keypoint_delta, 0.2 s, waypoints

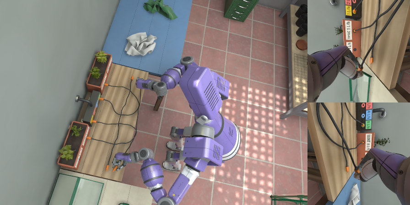R 98 1451 754, -13 64 76, -99 0 -17, 3, tips 15 33 124, 16 58 125, 7 45 63, -10 43 56. L -33 1451 171, -43 64 -64, 83 0 -56, 4, tips 14 -32 124, 16 -58 125, 7 -45 63, -10 -43 56. Base. Camera 1541, 12 92 38, 99 -13 0

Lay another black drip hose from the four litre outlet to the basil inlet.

R480485484465500496476500491t502519493i503482493m500500500r500500500 L492487494471502520483502520t502486496i502514495m500499500r500500500 B500500500
